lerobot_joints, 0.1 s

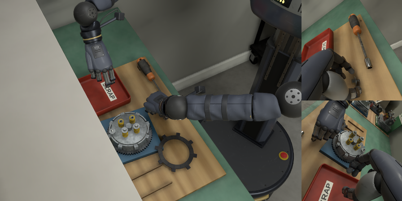R joints 16 59 -16 86 92 -70 -60, 488 -396 135, 0 0 -100, 50 87 0, 29, tips 15 25 125, 23 68 125, 6 69 126, -10 40 66, -22 39 59. L joints 57 -11 -93 48 100 -49 -59, 429 -210 31, -8 -2 -100, 25 97 -4, 18, tips 15 -24 125, 16 -70 126, 6 -44 74, -10 -41 66, -22 -39 60. Torso joints 860. Base. Camera 999 203 1117, -44 -36 -82, -63 78 0
{"right_j1.pos": 16.4, "right_j2.pos": 58.9, "right_j3.pos": -16.3, "right_j4.pos": 86.3, "right_j5.pos": 91.8, "right_j6.pos": -70.2, "right_j7.pos": -60.3, "right_grip.pos": 30, "right_thumb_x.pos": 15.1, "right_thumb_y.pos": 25.1, "right_thumb_z.pos": 124.6, "right_index_x.pos": 23.2, "right_index_y.pos": 68.3, "right_index_z.pos": 125.1, "right_middle_x.pos": 6.4, "right_middle_y.pos": 69.0, "right_middle_z.pos": 125.6, "right_ring_x.pos": -9.8, "right_ring_y.pos": 40.1, "right_ring_z.pos": 66.0, "right_little_x.pos": -21.6, "right_little_y.pos": 39.2, "right_little_z.pos": 59.4, "left_j1.pos": 57.4, "left_j2.pos": -10.5, "left_j3.pos": -92.7, "left_j4.pos": 48.0, "left_j5.pos": 100.3, "left_j6.pos": -48.8, "left_j7.pos": -59.0, "left_grip.pos": 18, "left_thumb_x.pos": 15.1, "left_thumb_y.pos": -24.2, "left_thumb_z.pos": 124.6, "left_index_x.pos": 15.5, "left_index_y.pos": -69.8, "left_index_z.pos": 126.0, "left_middle_x.pos": 6.1, "left_middle_y.pos": -43.6, "left_middle_z.pos": 73.8, "left_ring_x.pos": -9.9, "left_ring_y.pos": -40.7, "left_ring_z.pos": 65.9, "left_little_x.pos": -21.6, "left_little_y.pos": -38.5, "left_little_z.pos": 59.6, "t1.pos": 859.7, "forward.pos": 0.0, "left.pos": 0.0, "turn_left.pos": 0.0}

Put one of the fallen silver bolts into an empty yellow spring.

{"right_j1.pos": 16.4, "right_j2.pos": 58.9, "right_j3.pos": -16.3, "right_j4.pos": 86.4, "right_j5.pos": 91.8, "right_j6.pos": -70.2, "right_j7.pos": -60.3, "right_grip.pos": 30, "right_thumb_x.pos": 15.0, "right_thumb_y.pos": 25.2, "right_thumb_z.pos": 124.6, "right_index_x.pos": 23.2, "right_index_y.pos": 67.5, "right_index_z.pos": 125.8, "right_middle_x.pos": 6.4, "right_middle_y.pos": 69.3, "right_middle_z.pos": 125.7, "right_ring_x.pos": -9.8, "right_ring_y.pos": 40.0, "right_ring_z.pos": 65.9, "right_little_x.pos": -21.4, "right_little_y.pos": 39.3, "right_little_z.pos": 59.4, "left_j1.pos": 57.0, "left_j2.pos": -10.8, "left_j3.pos": -92.6, "left_j4.pos": 47.2, "left_j5.pos": 100.3, "left_j6.pos": -48.8, "left_j7.pos": -59.7, "left_grip.pos": 18, "left_thumb_x.pos": 15.4, "left_thumb_y.pos": -23.5, "left_thumb_z.pos": 124.6, "left_index_x.pos": 15.3, "left_index_y.pos": -70.2, "left_index_z.pos": 125.9, "left_middle_x.pos": 6.0, "left_middle_y.pos": -43.8, "left_middle_z.pos": 74.0, "left_ring_x.pos": -9.9, "left_ring_y.pos": -40.7, "left_ring_z.pos": 65.4, "left_little_x.pos": -21.4, "left_little_y.pos": -38.6, "left_little_z.pos": 59.6, "t1.pos": 859.7, "forward.pos": 0.2, "left.pos": -0.1, "turn_left.pos": 0.0}
